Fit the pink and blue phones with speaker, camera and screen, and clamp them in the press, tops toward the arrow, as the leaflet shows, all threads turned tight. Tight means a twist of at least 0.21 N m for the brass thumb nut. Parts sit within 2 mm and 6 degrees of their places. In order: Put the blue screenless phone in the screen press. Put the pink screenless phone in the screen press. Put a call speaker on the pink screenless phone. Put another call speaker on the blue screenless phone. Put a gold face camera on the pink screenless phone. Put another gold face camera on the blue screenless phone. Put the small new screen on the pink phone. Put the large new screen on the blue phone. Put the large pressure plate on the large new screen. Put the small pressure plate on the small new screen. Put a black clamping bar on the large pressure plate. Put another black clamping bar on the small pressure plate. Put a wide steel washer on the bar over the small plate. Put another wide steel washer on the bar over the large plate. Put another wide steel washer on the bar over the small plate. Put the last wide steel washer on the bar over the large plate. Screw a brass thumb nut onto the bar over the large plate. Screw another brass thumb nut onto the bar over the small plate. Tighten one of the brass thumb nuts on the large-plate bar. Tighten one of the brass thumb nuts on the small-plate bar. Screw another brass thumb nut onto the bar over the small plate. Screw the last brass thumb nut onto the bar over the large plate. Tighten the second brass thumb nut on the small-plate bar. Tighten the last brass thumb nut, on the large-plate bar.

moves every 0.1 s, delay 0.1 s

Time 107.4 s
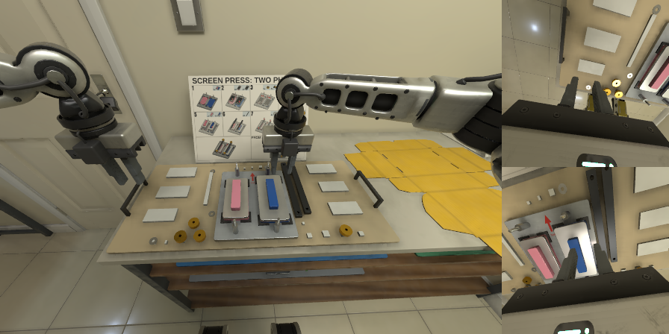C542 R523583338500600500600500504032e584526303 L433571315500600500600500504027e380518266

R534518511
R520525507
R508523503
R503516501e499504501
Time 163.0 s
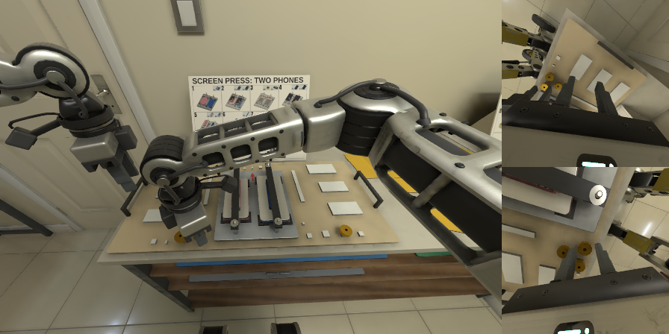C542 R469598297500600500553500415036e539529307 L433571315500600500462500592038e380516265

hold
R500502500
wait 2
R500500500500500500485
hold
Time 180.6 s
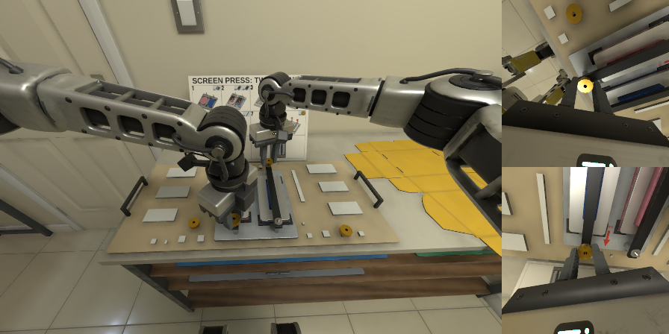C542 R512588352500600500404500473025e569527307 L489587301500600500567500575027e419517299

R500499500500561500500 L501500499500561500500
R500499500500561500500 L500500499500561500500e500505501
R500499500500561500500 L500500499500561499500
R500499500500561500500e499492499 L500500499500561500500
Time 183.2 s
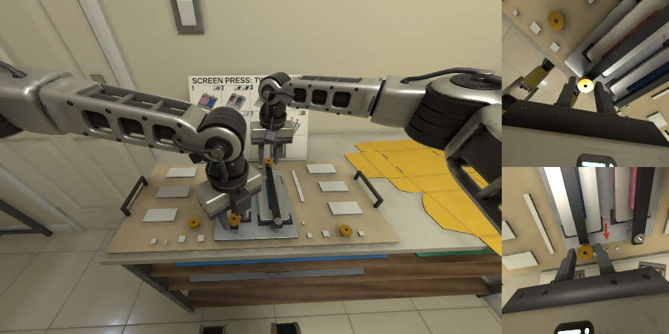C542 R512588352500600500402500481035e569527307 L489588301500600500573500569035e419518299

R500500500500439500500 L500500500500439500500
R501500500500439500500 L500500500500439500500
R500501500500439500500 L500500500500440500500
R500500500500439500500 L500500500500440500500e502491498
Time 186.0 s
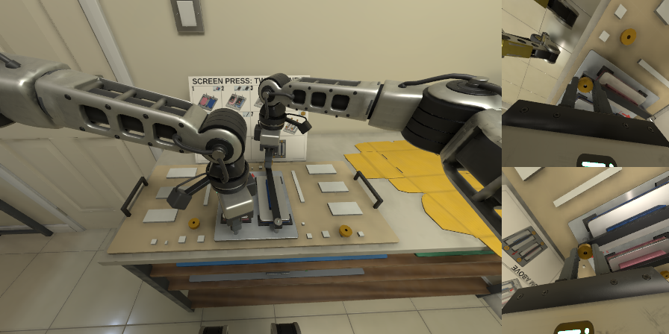C542 R512588352500600500472500404025e569529307 L489588301500600500473500596026e420516298

R500500500500561500500 L501499500500561499500
R500500500500561500500 L500499499500561500500e498506501
R500500500500561500500e498493500 L500499499501561500500
R500500500500561500500 L500499499500562500500
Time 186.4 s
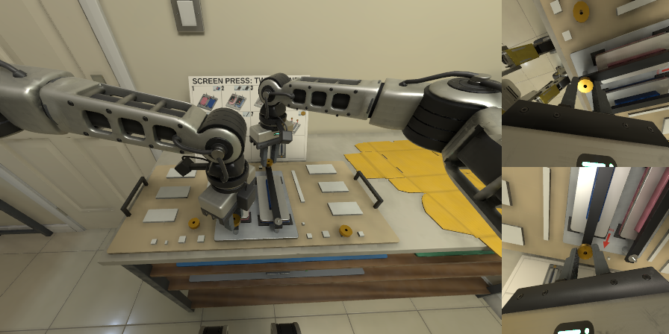C542 R512588352500600500408500462025e569528307 L489588301500600500558500582026e419519299

R500499500500561500500 L500499499500561500500e499503500
R500499500500561500500 L500499499500561500500
R500499500500561500500 L500499499500561500500
R500499500500561500500 L500499499500561500500
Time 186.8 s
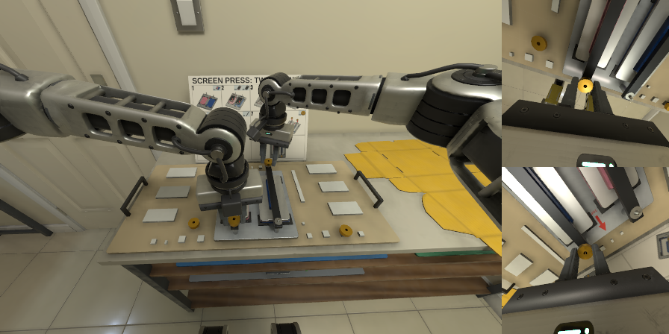C542 R512588352500600500412500548025e569525307 L489588301500600501600500505026e418520299

R500499500500561500500 L500499499500561500500e500502500
R500499500500561500500 L500499499500561500500
R500499500500561500500 L500499499500561501500
R500499500500557500500 L500499499500557501500
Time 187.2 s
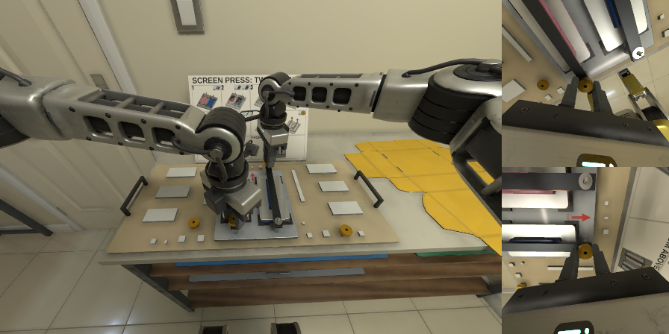C542 R512588351500600500483500599025e568524307 L490588301501600500567500425026e418522299

R500499500500536500500 L500499499500536500500
R500499500500514500500 L500499499500514500500
hold
hold
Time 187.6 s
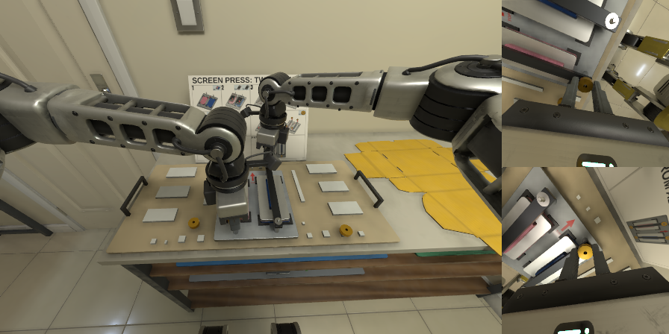C542 R512588351500600500537500593025e568523307 L490588301500600500518500402026e418524299

R500500500500477500510 L500499499500477500510
R500500500500453500500 L500500499500454500509e500495500
R500501500500444500500 L499501500500444500500
R500501500500444500500 L500501501500443500500
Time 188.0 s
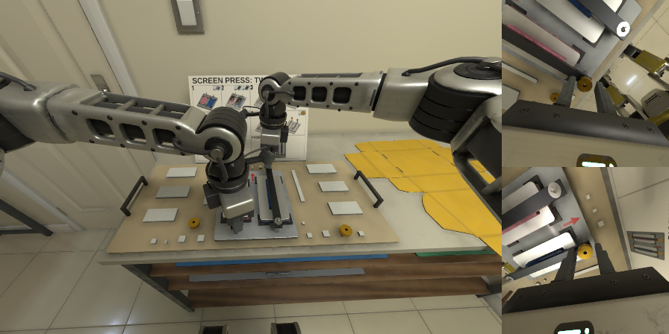C542 R512588352500600500505500600035e568524307 L490588301500600500548500412035e418523300

R500501500500443500500 L500500501499443500500e501495499
R500500500500443500500 L500499500499443500500
R500500500500444500500 L500500500500444500500
R500500500500444500500 L500500500500444500500
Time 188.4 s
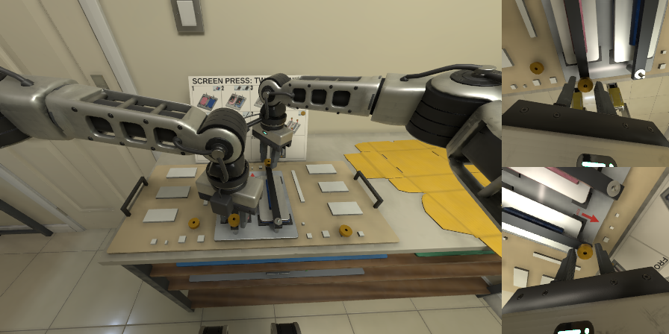C542 R512588352500600500430500571035e569526307 L489588301500600500597500477035e418521299

R501500500500443500500 L500500500500444500500e500493499
R500500500501443500500 L500500500500443500500
R500500500501443500500 L500500500500443500500
R500500500500444500500 L500500500500443499500
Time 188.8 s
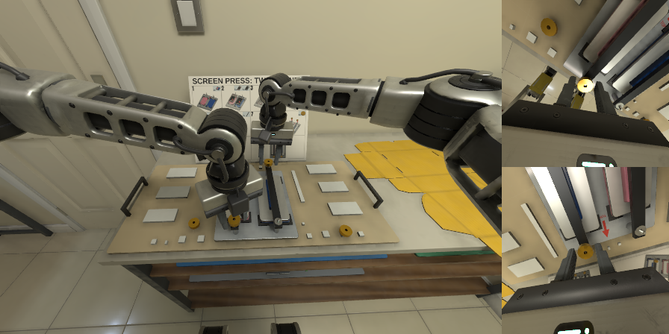C542 R512588352500600500400500496035e569528307 L489588301500600500583500556035e419519299

R500500500500444500500 L500500500500444500500e501494499
R500500500500443500500 L500500500500444500500
R500500500500443500500 L500499500500444500500
R500500500500444500500 L500500500500443500500e500491498
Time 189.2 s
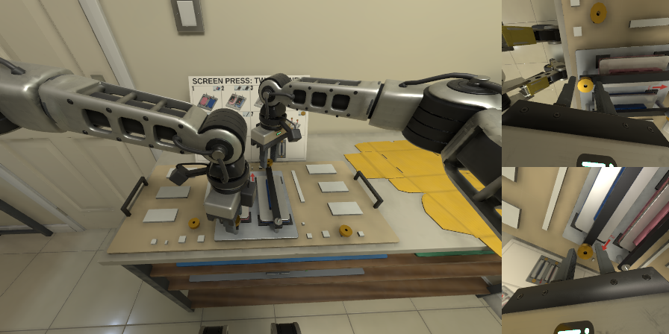C542 R512588352500600500444500417035e569529307 L490588301500600500504500600035e419517299

R500500500500444500500e501498499 L500500500500443500500
R500500500500443500500 L500500500500444500500
R500499500501443500500 L500499500500444500500
R500500500500444500500 L500500500500443500500
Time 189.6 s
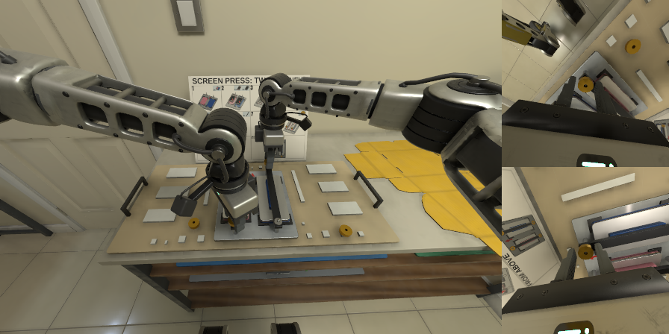C542 R512588352500600500514500401035e569529307 L490588301500600500436500577035e420514298

R500500500500444500500 L500500500500443500500
R500500500500443500500 L500500500500444499500e503490497
R500500500500443500500 L500500500500444500500
R500500500500444500500 L500500500499444500500
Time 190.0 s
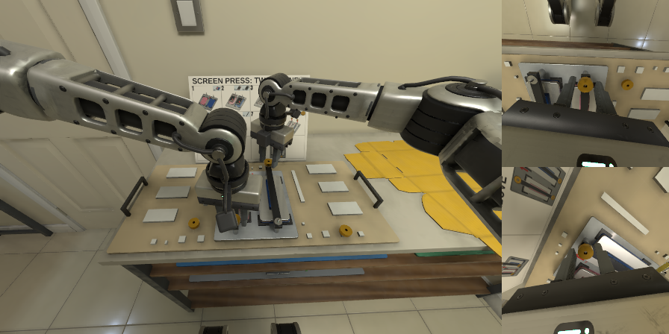C542 R512588352500600500583500444035e570530307 L489588301500600500400500505035e421511297

R500500500500444500500 L500500500499443500500
R500500500500443499500 L500500500500443500500
R500500500500443499500 L500500500500444500500e505489497
R500500500500451500486 L500500500500452500486
